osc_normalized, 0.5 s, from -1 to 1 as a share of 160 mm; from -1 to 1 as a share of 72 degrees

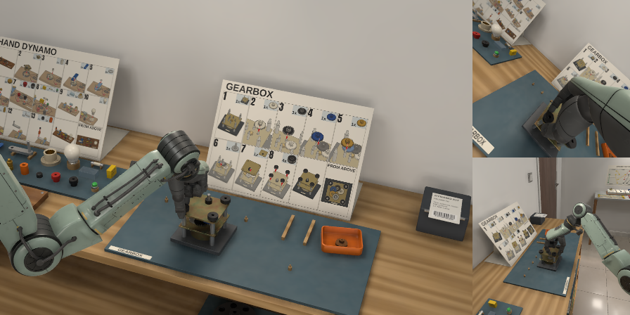R 487 -302 979, 2 0 -100, 100 8 2, 16, tips 19 32 149, 20 81 150, 8 52 90, -13 49 80. Camera -777 -712 1944, 83 19 -53, 25 -97 4

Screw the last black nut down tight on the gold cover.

[0.000, -0.004, 0.001, -0.002, -0.005, 0.296, 1.00, 0.008, 0.067, -0.015, 0.012, -0.066, -0.014, 0.002, 0.000, -0.016, 0.000, 0.000, -0.019]
